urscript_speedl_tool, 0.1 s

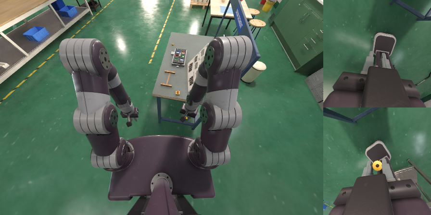R 166 676 300, 1 100 0, 91 0 -40, 29. L -188 676 286, 1 100 0, 100 -1 1, 22. Base. Camera 885, 0 87 48, 100 0 0

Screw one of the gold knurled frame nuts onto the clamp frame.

speedl(in_tool([0.000, 0.000, 0.000, 0.00, 0.00, 0.00]), a=5) # right
rq_move(255) # right
speedl(in_tool([0.000, 0.000, 0.000, 0.00, 0.00, 0.00]), a=5) # left
rq_move(194) # left
set_base([0.049, 0.136, -0.15])
